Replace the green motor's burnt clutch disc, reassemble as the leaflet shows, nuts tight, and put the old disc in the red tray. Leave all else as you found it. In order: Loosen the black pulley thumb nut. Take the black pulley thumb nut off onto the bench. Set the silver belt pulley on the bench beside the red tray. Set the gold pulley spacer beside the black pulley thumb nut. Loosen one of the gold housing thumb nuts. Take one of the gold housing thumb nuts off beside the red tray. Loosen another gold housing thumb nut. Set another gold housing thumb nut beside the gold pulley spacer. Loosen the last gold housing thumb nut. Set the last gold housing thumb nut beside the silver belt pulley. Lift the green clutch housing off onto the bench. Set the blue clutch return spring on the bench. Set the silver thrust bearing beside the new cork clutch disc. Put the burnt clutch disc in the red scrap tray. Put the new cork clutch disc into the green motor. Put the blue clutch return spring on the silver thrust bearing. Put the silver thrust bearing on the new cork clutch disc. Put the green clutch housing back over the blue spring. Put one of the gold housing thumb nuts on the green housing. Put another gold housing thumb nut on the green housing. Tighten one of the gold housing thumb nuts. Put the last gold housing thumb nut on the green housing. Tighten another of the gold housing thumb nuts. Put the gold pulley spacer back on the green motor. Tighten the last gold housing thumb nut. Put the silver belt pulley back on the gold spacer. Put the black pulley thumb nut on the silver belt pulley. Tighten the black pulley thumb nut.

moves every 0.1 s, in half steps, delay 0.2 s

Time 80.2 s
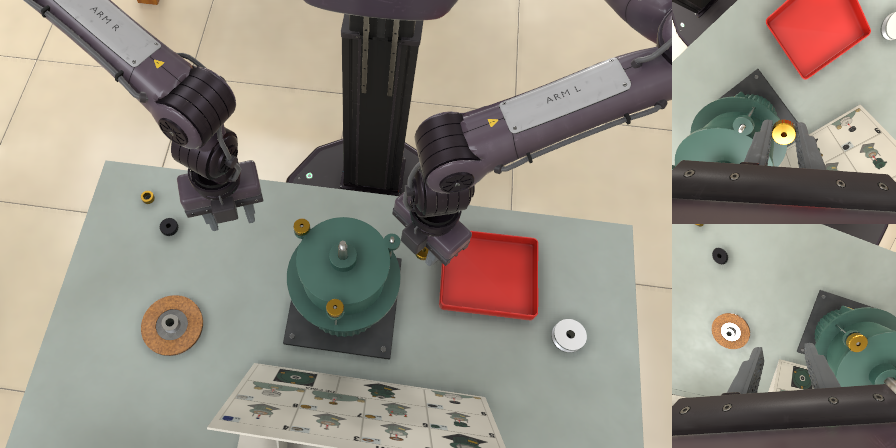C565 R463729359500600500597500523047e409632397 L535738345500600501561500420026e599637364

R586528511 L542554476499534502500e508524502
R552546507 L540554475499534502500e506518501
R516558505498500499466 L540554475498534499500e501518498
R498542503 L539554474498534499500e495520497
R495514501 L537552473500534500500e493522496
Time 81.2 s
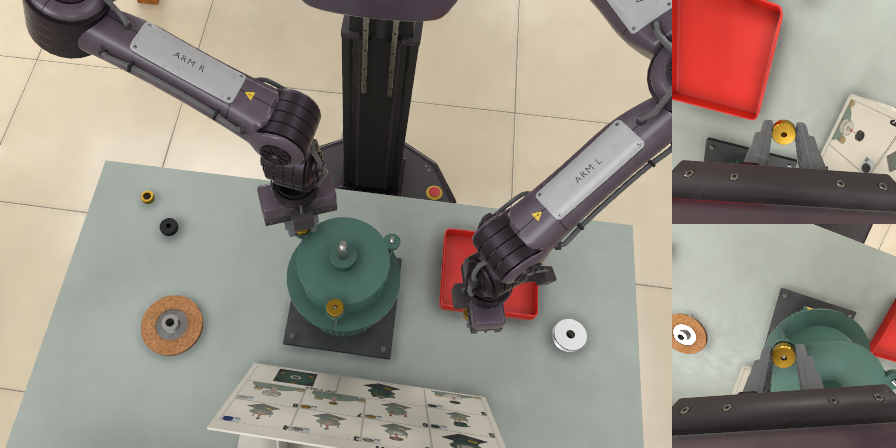C565 R484741360500600500596500530025e423639387 L557769329500600500499500400026e602653365

R501498503502390501500 L538552476498534499500e484542500
R501498503500390500500 L532556482498528499500
R501498503500390500500 L521556487500518500500
R501498503500390500500e518474497 L510544494500510500500
R501498503500390500500 L502532501
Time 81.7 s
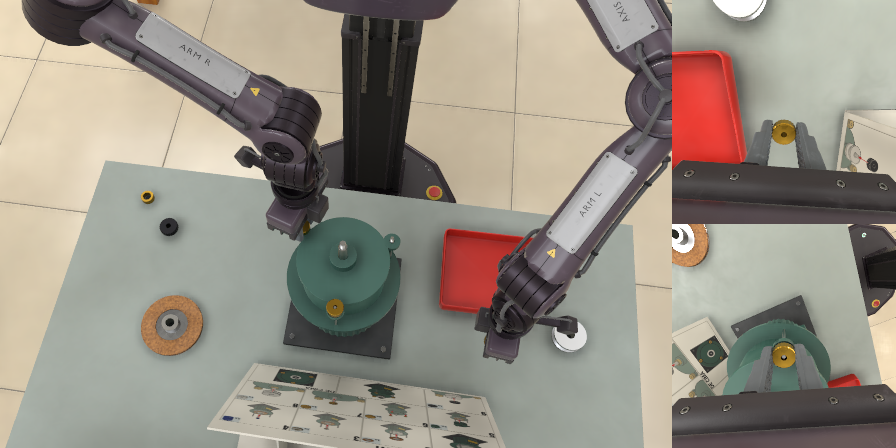C565 R484741360500600500526500597024e426632386 L567785322500600500470500405026e598663365

R501498503500392500500e523470497 L501524503
R501498503500392500500 L501520503498500499515
R501498503500390500500 L499514502
R501498503500390500500e513492498 L499506502
R501498503500390500500e504504498
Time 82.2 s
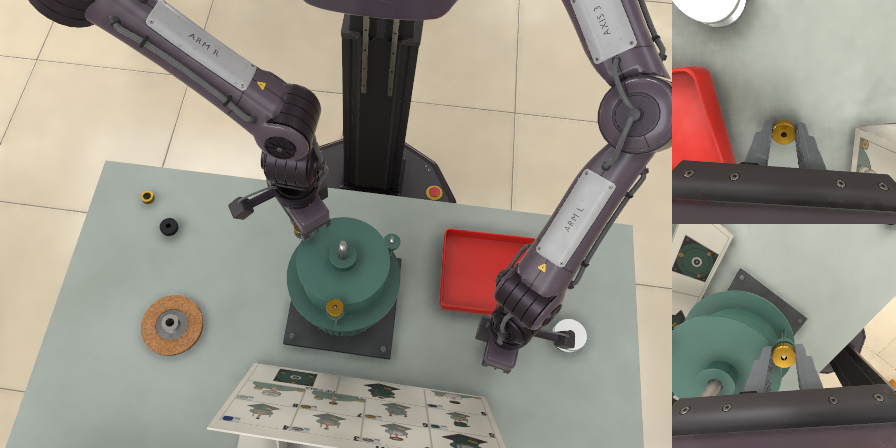C565 R484741361500600500429500571024e431624386 L568794322501600500467500406026e594668366

R502498501500390500500e504502498
R502498501500390500500e504502498
R502498501500390500500e505500499
R502498501500392500500e501506498
R502498501500392500500e501506498
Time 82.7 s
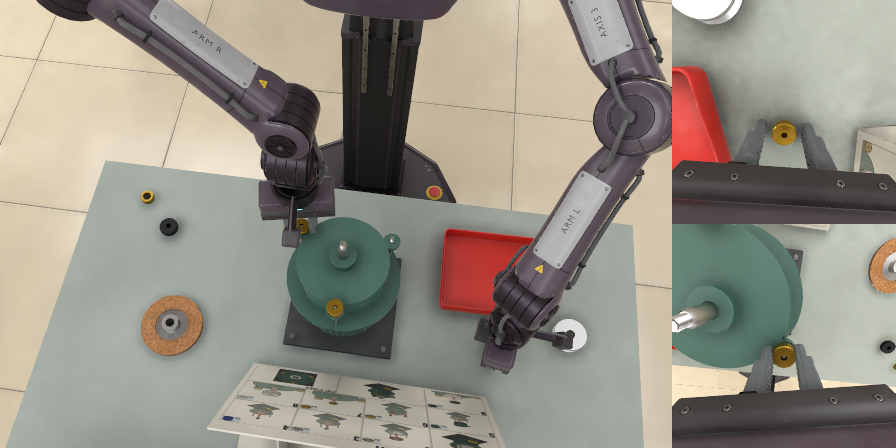C565 R484741361500600500404500474024e432623386 L568795322501600500467500405041e594669366

R502498501500392500500e501502498
R502498501500390500500e506500497
R502498501500390500500e504502498
R502498501500390500500e499508497
R502498501500392500500
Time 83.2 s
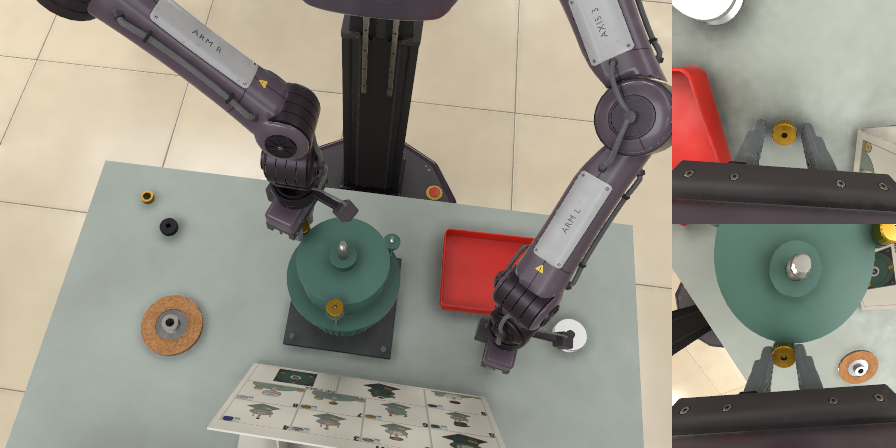C565 R484741360500600500474500403024e432623386 L568794322501600500467500405041e594669366

R502498504500392500500e504502498 L499498502
R502498504500390500500
R502498504500396500515e513490498
R502498504500432500510
R502498504500468500500
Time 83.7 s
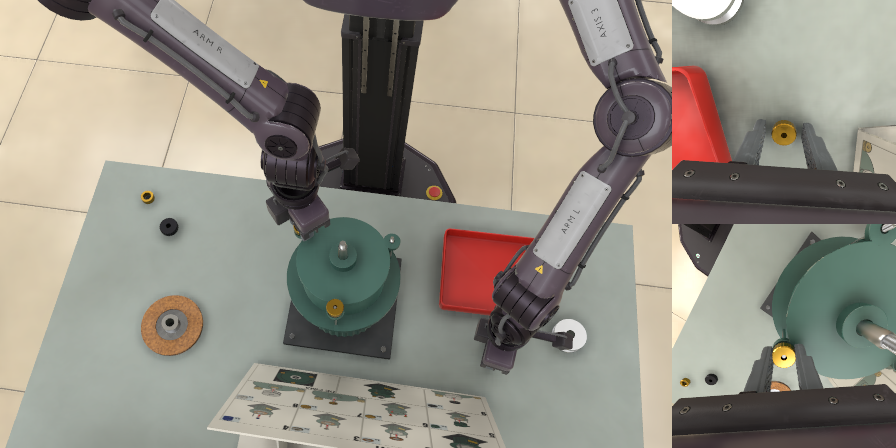C565 R484741360500600500577500436024e433622386 L568795322501600500467500405041e594669366

hold
hold
hold
R497500501
hold
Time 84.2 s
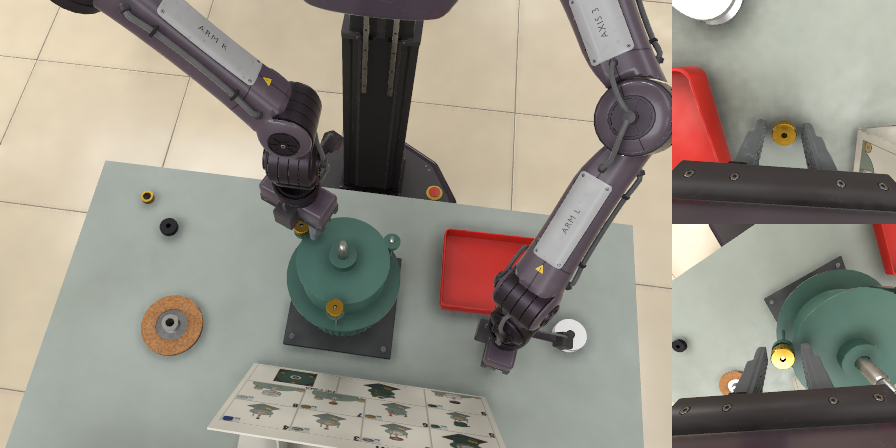C565 R484740361500600500585500447034e434621386 L568795322500600500467500405041e594669366

hold
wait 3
R498498503 L498496503
R495498504
hold
hold
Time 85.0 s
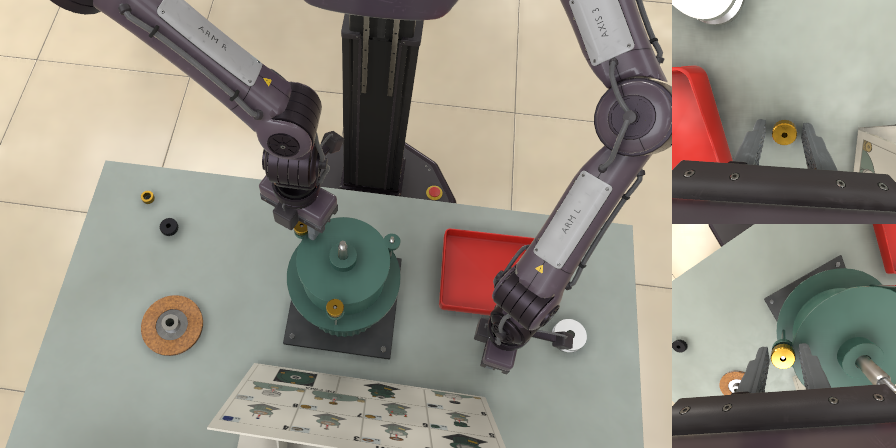C565 R484741361500600500585500447034e434621386 L568794322500600500467500405041e594669366

hold
R499500502500546500500 L498462503
R499500502500592500500 L500426504500504500506
R498498503500608500500 L500412507500514500500
R498498503498608499500 L503412515500526500500e543452509
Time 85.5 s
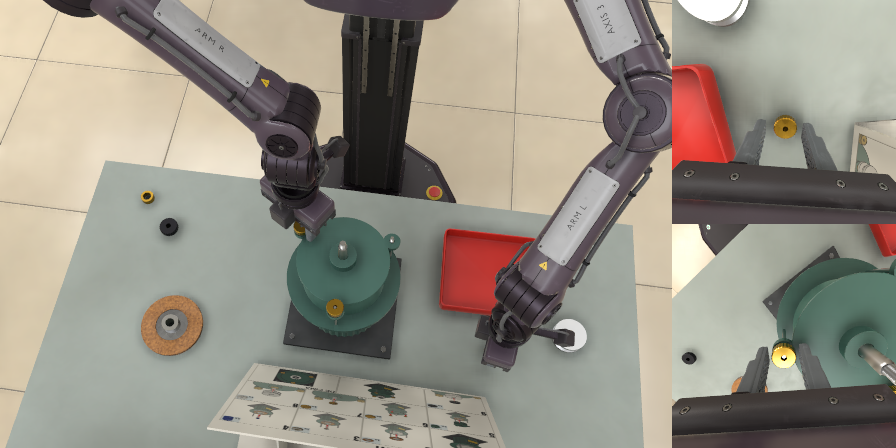C565 R484741360500600500553500415034e431624386 L568784322500600500465500406041e598663366

R498498503498610499500 L503414518500532500500
R500500504500610500500 L505420519502536501500
R499500502500610500500e492528498 L506424517502536501500
R499500502500608500500 L506426517501536498500
R499498502500608500500 L505424519501536498500
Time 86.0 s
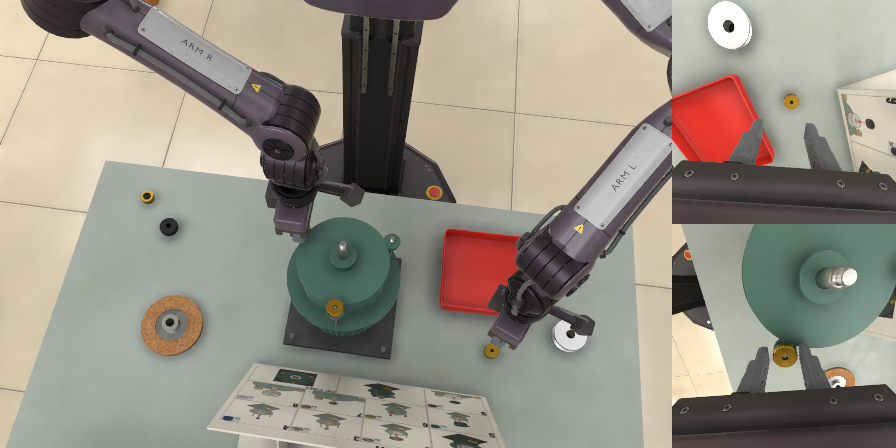C565 R484741361500600500453500412034e426632386 L569762326500600500437500422047e610649370

R498500503500610500500 L502424520500534500500
R498498503500610500500e493524500 L503424518500534500500e525472521
R498498503500610500500 L505424519500536500500e521478519
R499498502499608502500 L505422519500536500500
R499500502499608502500 L504424516501534498500
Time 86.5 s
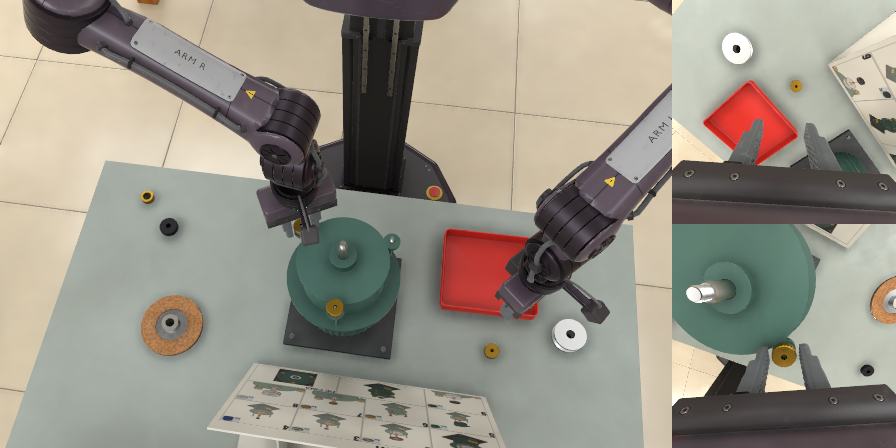C565 R484740361500600500401500486034e422639387 L571743331500600499417500445047e619639376

R498500503498610499500 L504432516503532499500
R496500502498610499500 L501440514502534501500
R498500503500608500500e503502499 L499464509500560500500e501490505
R501498503500610500500e506494497 L500488504500588500500e492484498
R499498502500610500500e504496498 L501498503501602498500e491484495
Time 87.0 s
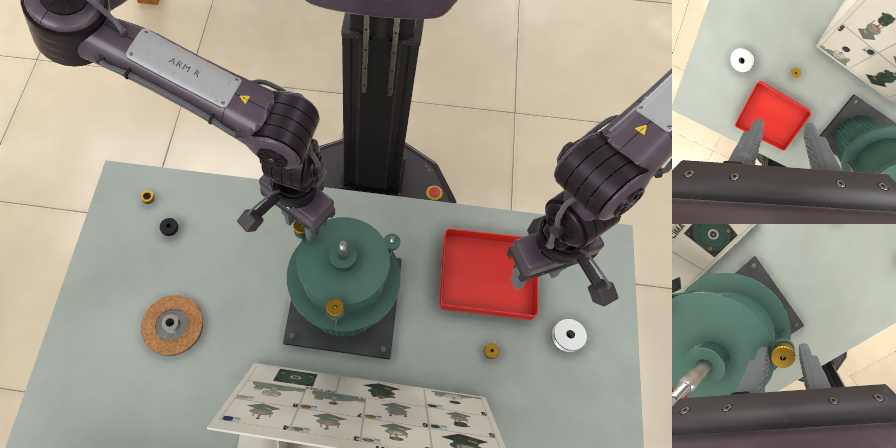C565 R484741361500600500446500584034e421644387 L572727334500600500400500492047e623633381

R499498502500610500500e501498498 L499498502500604500500
R499498502500608500500 L498500503500604500500
R498500503500608500500e504500498 L498498503498604499500e493496496
R498500503500610500500e503496499 L498498503500604500500e486488492
R499498502500610500500e503496499 L499498502500604500500e491496492
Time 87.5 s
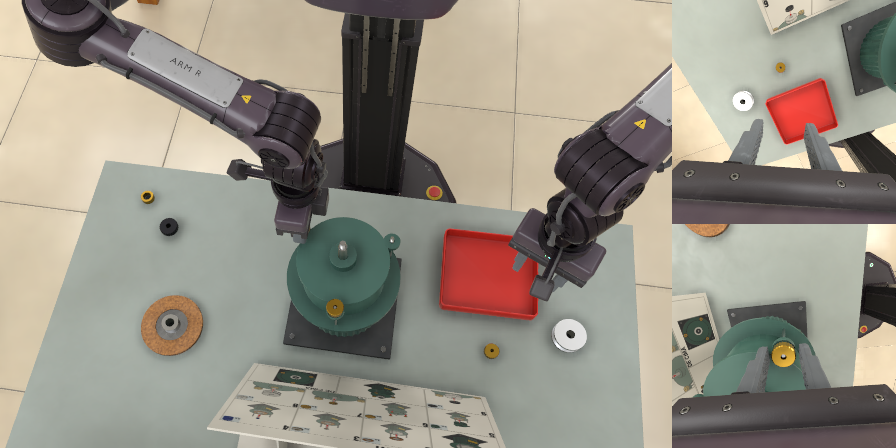C565 R484741361500600500537500593034e421644387 L572727334500600500431500572047e622630381

R498498503500610500500e503498499 L499498502500604500500
R499500502500602500479 L500500504500604500500
R499498502498568499500 L498496503500604500500
L498498503500596500500
R498500503500464500500e506488497 L496498502500560500500
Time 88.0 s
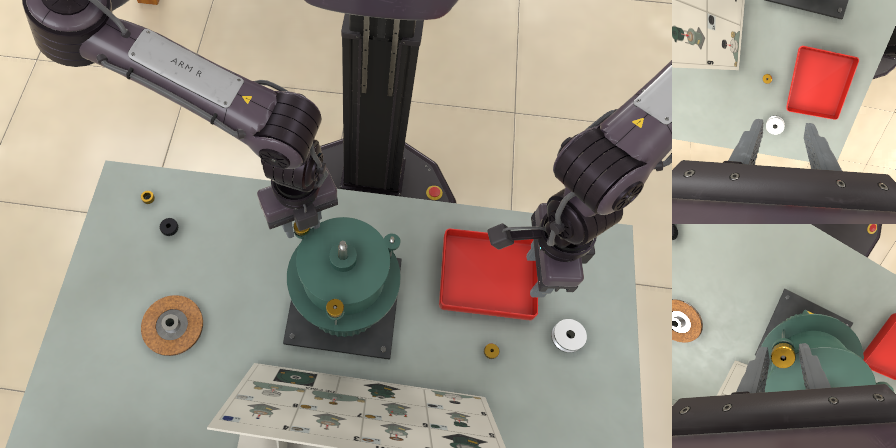C565 R484740361500600500596500527034e421646388 L572727334500600500523500597047e621627381

R500500504500414500500 Le492498493
R500500504500394500500
R500500504502390501500
R500500504500390500500
R500500504500390500500e515476495
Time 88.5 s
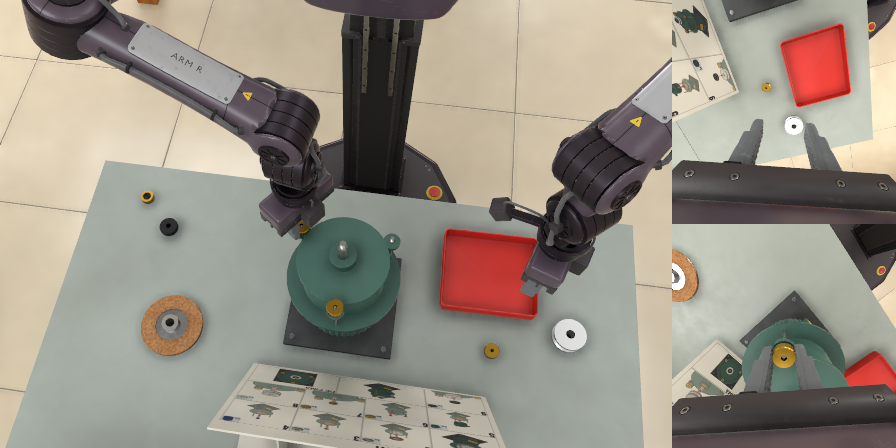C565 R484740361500600500555500584024e422640387 L572727334500600500548500588047e621627381

R500500504500390500500
R500500504500390500500
R500500504500390500500e518472497
R500500504500390500500
R500500504500390500500
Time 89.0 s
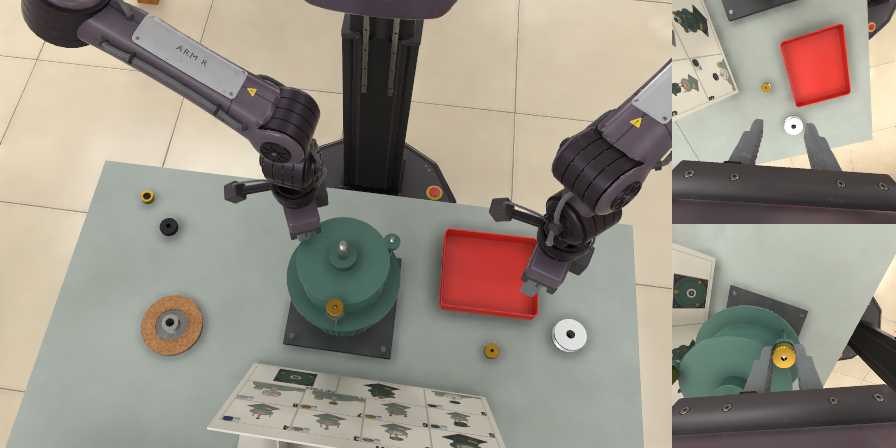C565 R484740360500600500455500589024e425633386 L572727334500600500548500588047e621627381

R500500504500390500500
R499500506500390500500e524474495
R499500506500390500500
R499500506500390500500
R499500506500390500500e513490498
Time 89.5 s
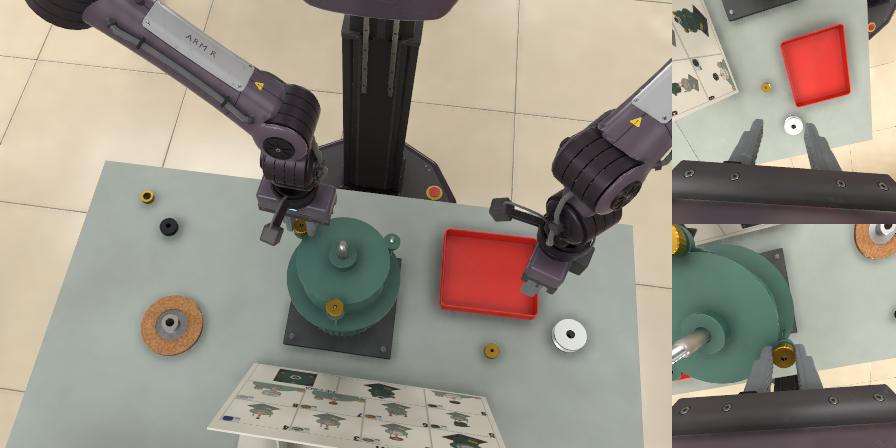C565 R484740360500600500400500505024e430625386 L572727334500600500548500588047e621627381

R499500506500390500500e508496498
R499500506500390500500e504502498
R499500506500390500500
R499500506500392500500e501504498
R499500506500390500500e494510499
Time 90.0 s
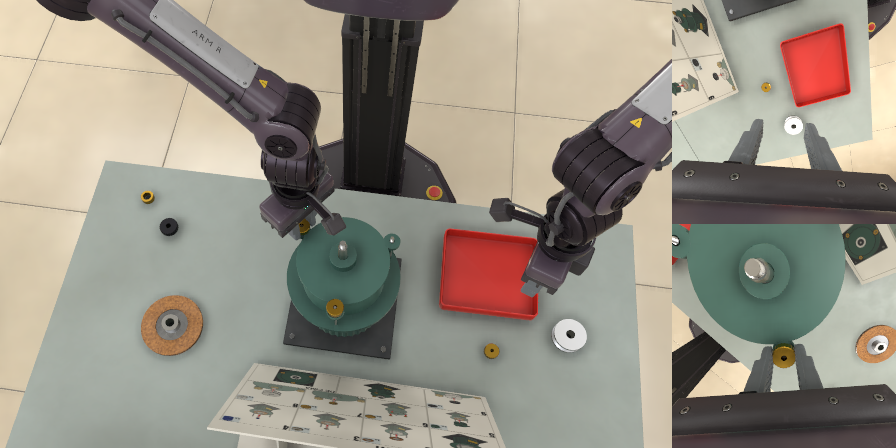C565 R484740360500600500446500416024e432623386 L572727334500600500548500588047e621627381

R497500505500390500500e501504498
R497500505500390500500e501504498
R497500505500390500500
R498500503500392500500
R498500503500398500514
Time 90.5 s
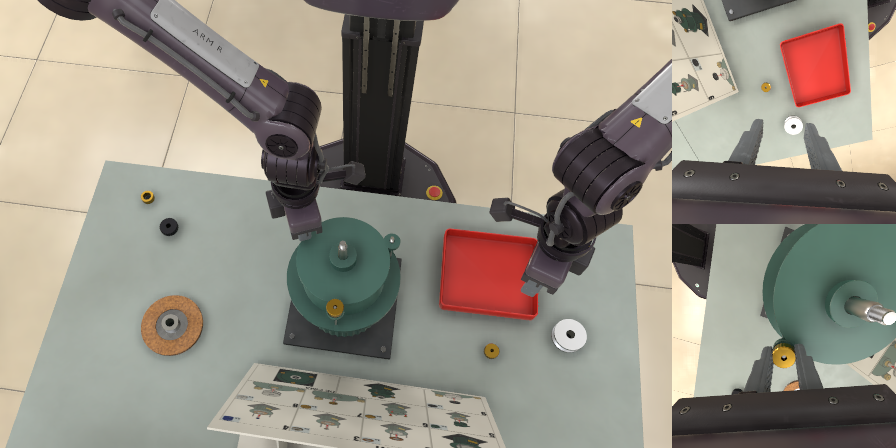C565 R484740361500600500546500411024e432622386 L572727334500600500548500588047e621627381

R498500503500430500510
R498500503500476500500
R498500503500536500500
R499498502500586500500
R499498502498606499500
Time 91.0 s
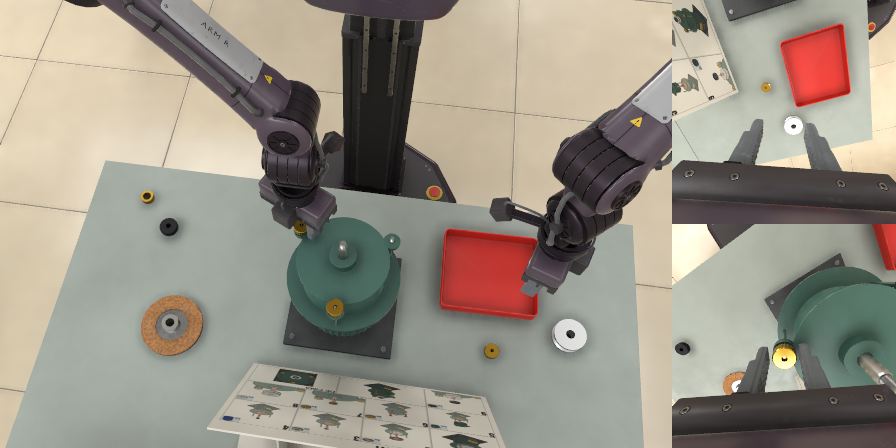C565 R484740361500600500570500428034e434620386 L572727334500600500548500588047e621627381

R499498502498608499500
R496498502500610500500
R496500502500610500500
R499500502500610500500
R501498503500610500500
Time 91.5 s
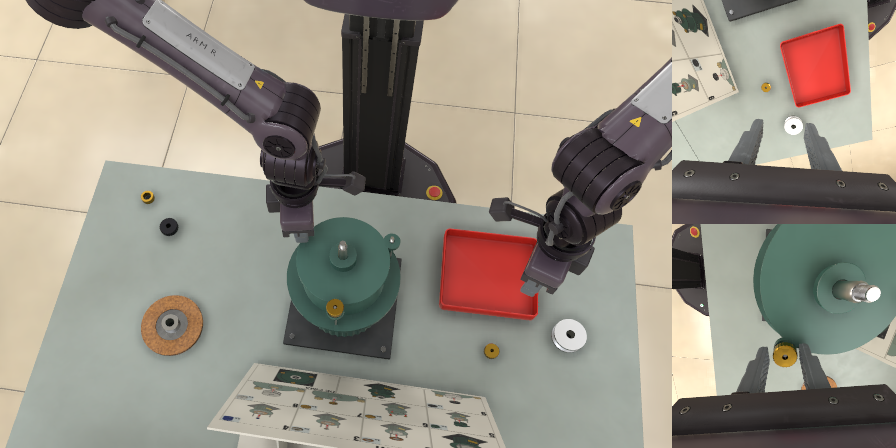C565 R484740361500600500473500404034e427629386 L572727334500600500548500588047e621627381

R501498503500608500500e491524499
R499500502500608500500
R498500503500610500500
R498500503499610502500
R497498501499608502500e493524500
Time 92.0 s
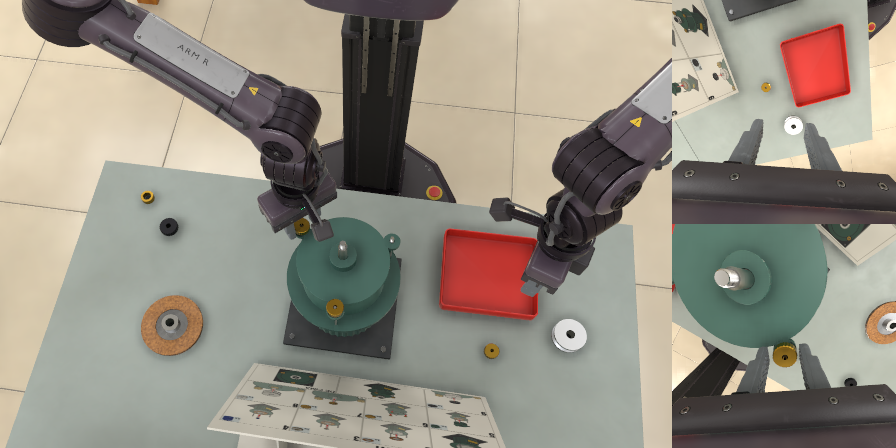C565 R484740361500600500403500476034e423637387 L572727334500600500548500588047e621627381

R499498502498608499500
R498500503498610499500
R498500503500610500500e497520501
R499498502500608500500
R500500504500608500500e501500498
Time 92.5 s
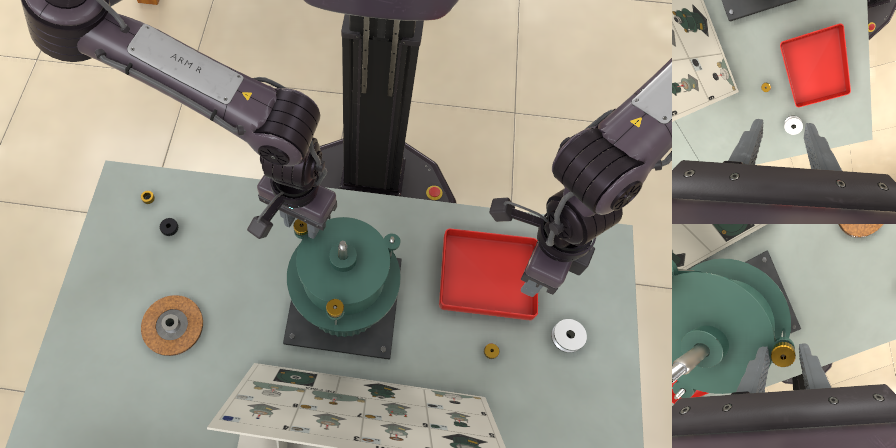C565 R484740361500600500423500564034e421643387 L572727334500600500548500588047e621627381

R499500502500610500500
R499498502500610500500e504500498 Le493498496
R498500503500610500500e501496498
R499498502500604500479
R499498502500574500500
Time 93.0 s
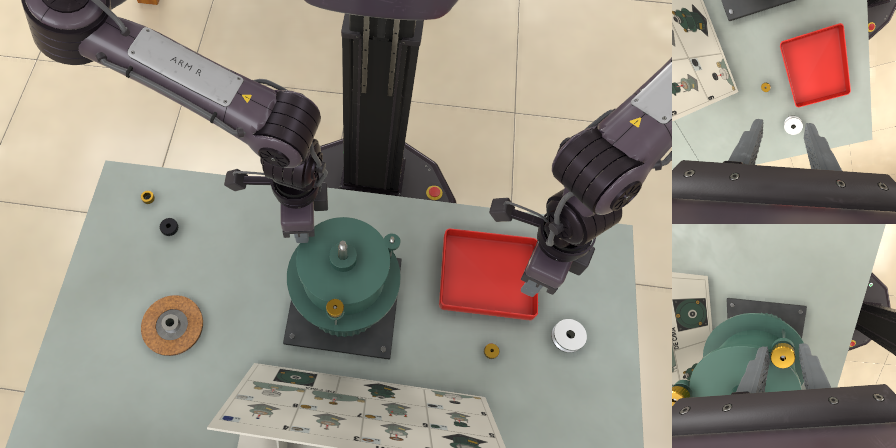C565 R484740361500600500517500599034e421644387 L572727334500600500548500588047e621626381

R498500503500540500500e503498499
R498498503500518500500
hold
hold
hold
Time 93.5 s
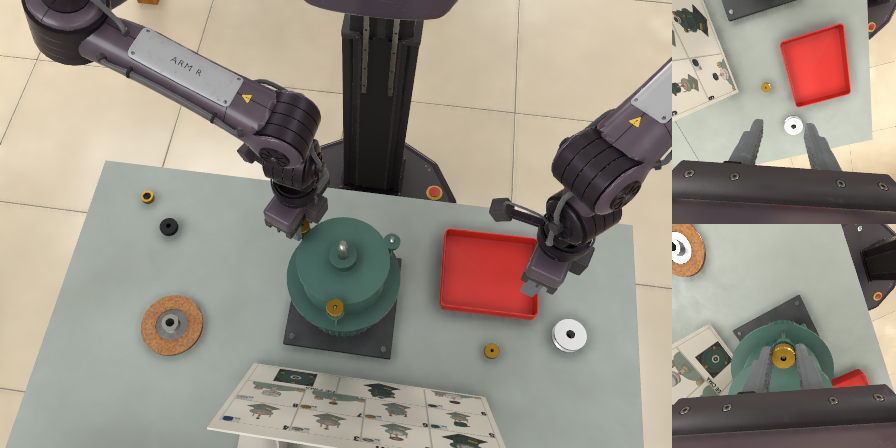C565 R484740361499600500553500585025e421644387 L572727334500600500548500588047e621626381

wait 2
R500498504500454500500
R500498504500406500500e506478497
R500498504500390500500
R500498504500390500500e512472495
R500498504500390500500
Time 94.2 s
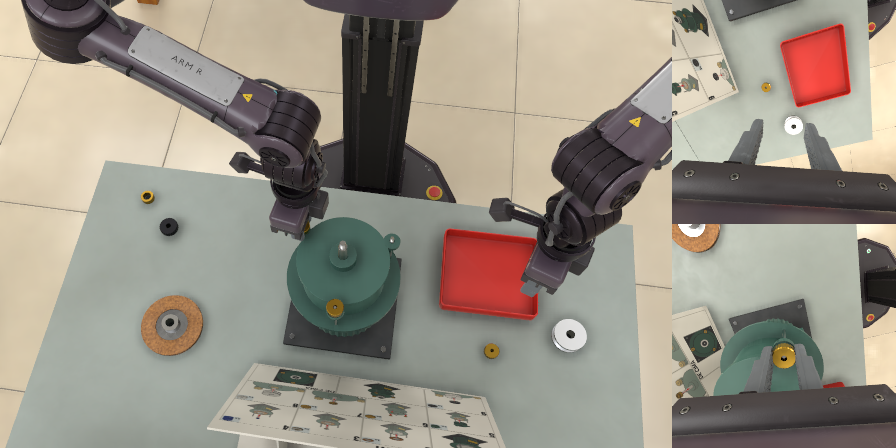C565 R484740360499600500511500599024e422641387 L572727334500600500548500588047e621627381

R500498504500390500500
R500498504500390500500
R500498504500390500500e515470497
R499498506500388500500
R499498506500388500500
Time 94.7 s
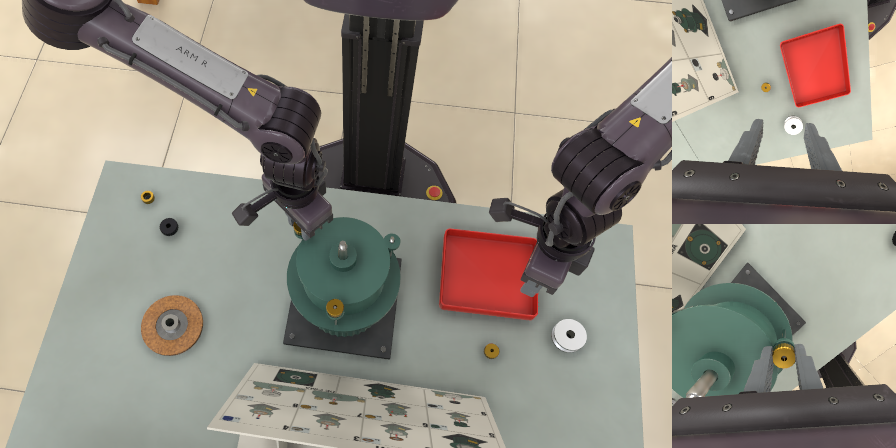C565 R484740360500600500420500559024e425633386 L572727334500600500548500588047e621626381

R499498506502390501500
R499498506502390501500e525468496
R499498506500390500500
R499498506500390500500
R499498506502390501500e511492497
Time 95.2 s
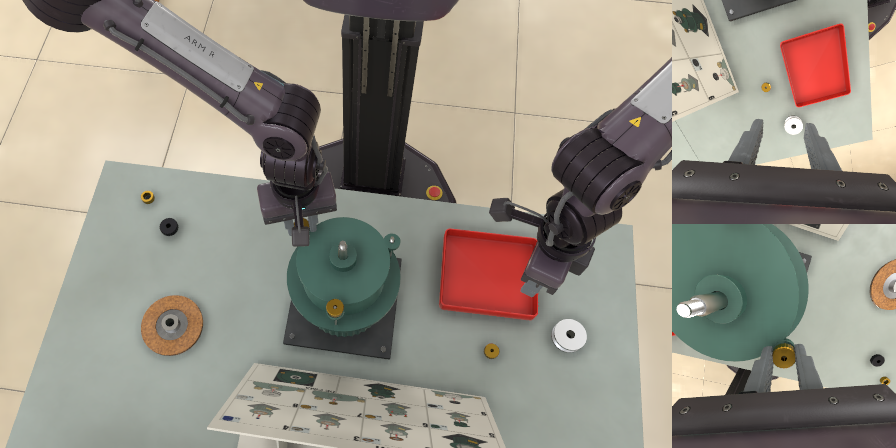C565 R484740360500600500409500460024e430625386 L572727334500600500548500588047e621626381

R499498506500390500500
R497498505500390500500e504502498
R497498505499390502500e504502498
R497498505500390500500e503500499
R497498505500390500500e501506498
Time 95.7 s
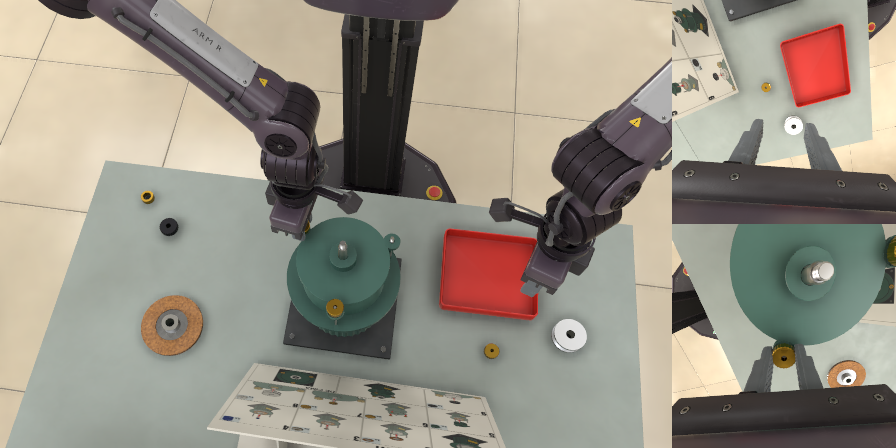C565 R484740360500600500500500400024e431623386 L572727334500600500548500588047e621626381

R497498505499390502500e504504498
R498498503499396502514
R498498503500424500510
R498498503500466500500
R498498503499528502500
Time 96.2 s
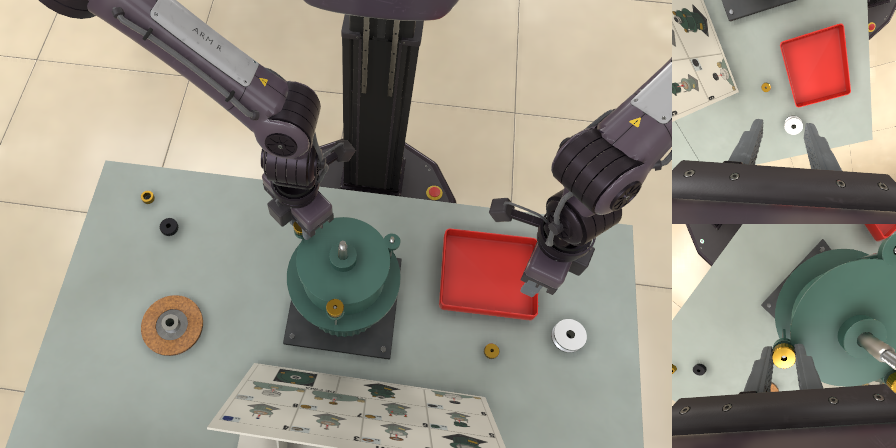C565 R484740361500600500578500437024e433621386 L572727334500600500548500588047e621626381

R497500501499582502500
R497500501500606500500
R497500501498610499500
R498500503498610499500
R500498504500610500500
